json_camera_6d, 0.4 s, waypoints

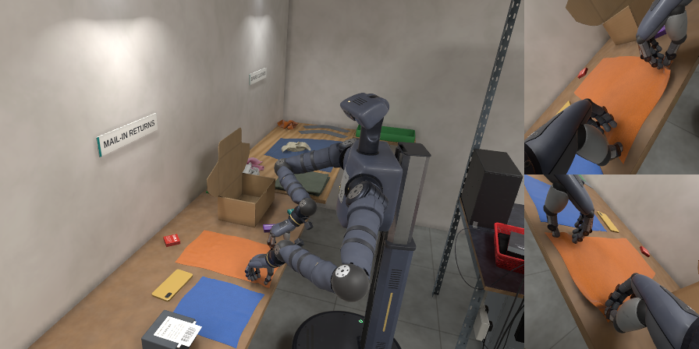R 66 313 1573, -9 91 40, -99 -2 -17, 0, tips 15 43 122, 19 57 125, 4 56 124, -12 52 122, -28 54 110. L -1 385 1402, -7 89 44, 72 35 -60, 27, tips 15 -25 124, 21 -67 125, 4 -67 125, -13 -68 122, -28 -70 109. Base. Camera 1742, 3 -91 -41
{"right": {"position": [0.066, 0.313, 1.573], "rotation": [0.146, 0.406, -0.902, -0.986, -0.020, -0.168], "gripper": 0.000, "thumb": [0.015, 0.043, 0.122], "index": [0.019, 0.057, 0.125], "middle": [0.004, 0.056, 0.124], "ring": [-0.012, 0.052, 0.122], "little": [-0.028, 0.054, 0.110]}, "left": {"position": [-0.001, 0.385, 1.402], "rotation": [0.690, -0.276, 0.669, 0.721, 0.351, -0.598], "gripper": 0.027, "thumb": [0.015, -0.025, 0.124], "index": [0.021, -0.067, 0.125], "middle": [0.004, -0.067, 0.125], "ring": [-0.013, -0.068, 0.122], "little": [-0.028, -0.070, 0.109]}, "base": [0.000, 0.000, 0.000]}

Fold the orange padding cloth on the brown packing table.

{"right": {"position": [0.066, 0.316, 1.576], "rotation": [0.145, 0.408, -0.901, -0.986, -0.015, -0.165], "gripper": 0.000, "thumb": [0.019, 0.066, 0.111], "index": [0.019, 0.041, 0.118], "middle": [0.004, 0.049, 0.121], "ring": [-0.012, 0.051, 0.122], "little": [-0.027, 0.053, 0.110]}, "left": {"position": [0.000, 0.383, 1.402], "rotation": [0.690, -0.277, 0.669, 0.722, 0.340, -0.603], "gripper": 0.034, "thumb": [0.015, -0.021, 0.125], "index": [0.021, -0.073, 0.125], "middle": [0.004, -0.073, 0.125], "ring": [-0.013, -0.073, 0.122], "little": [-0.028, -0.075, 0.109]}, "base": [0.000, 0.000, 0.000]}
